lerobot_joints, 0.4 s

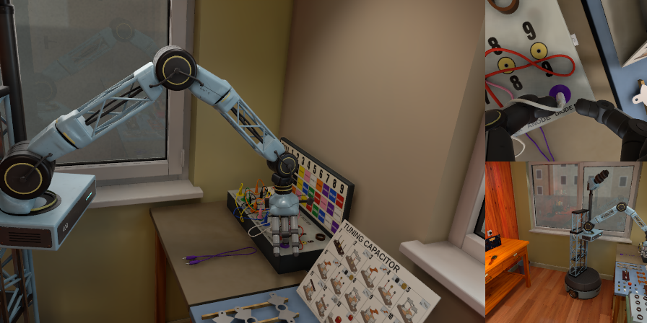R joints -15 49 -2 86 -8 39 116, 837 165 870, 14 -8 -99, -9 -99 7, 22, tips 0 -24 158, 30 124 157, 0 22 160, -30 125 157. Torso joints 501. Base. Camera 609 -1118 1631, 4 93 -35, 100 -2 8
{"j1.pos": -15.5, "j2.pos": 48.8, "j3.pos": -1.8, "j4.pos": 86.1, "j5.pos": -8.5, "j6.pos": 38.6, "j7.pos": 115.8, "grip.pos": 15, "thumb_x.pos": 0.0, "thumb_y.pos": -23.6, "thumb_z.pos": 157.9, "index_x.pos": 30.3, "index_y.pos": 124.2, "index_z.pos": 156.9, "middle_x.pos": 0.0, "middle_y.pos": 22.0, "middle_z.pos": 159.9, "ring_x.pos": -30.3, "ring_y.pos": 124.7, "ring_z.pos": 157.0, "t1.pos": 501.3, "forward.pos": 0.0, "left.pos": 0.0, "turn_left.pos": 0.0}

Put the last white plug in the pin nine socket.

{"j1.pos": -15.6, "j2.pos": 52.5, "j3.pos": -2.6, "j4.pos": 78.6, "j5.pos": -4.3, "j6.pos": 49.7, "j7.pos": 120.9, "grip.pos": 13, "thumb_x.pos": 0.0, "thumb_y.pos": -23.9, "thumb_z.pos": 157.6, "index_x.pos": 30.3, "index_y.pos": 123.9, "index_z.pos": 157.5, "middle_x.pos": 0.0, "middle_y.pos": 18.0, "middle_z.pos": 159.9, "ring_x.pos": -30.3, "ring_y.pos": 124.2, "ring_z.pos": 157.7, "t1.pos": 501.3, "forward.pos": 0.0, "left.pos": 0.0, "turn_left.pos": 0.0}
